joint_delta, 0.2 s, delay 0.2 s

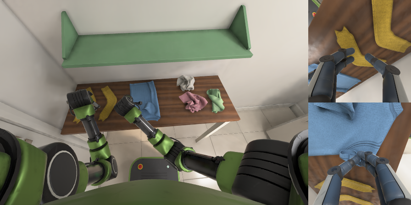R joints -51 16 101 -29 -80 -138, 464 166 839, 10 7 -99, -99 -10 -11, 0, tips 0 -7 146, 12 3 147, -12 3 148. L joints 19 0 134 -14 -86 -157, 468 376 908, 21 2 -98, 69 70 16, 24, tips 0 21 145, 12 -20 146, -12 -20 147. Torso joints 540. Base. Camera 101 2 1531, 52 0 -85, 0 -100 0

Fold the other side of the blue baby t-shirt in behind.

R501480523495523511501t500525486i500482490m500478488 L493498501489502514501t500500500i500500501m500500501
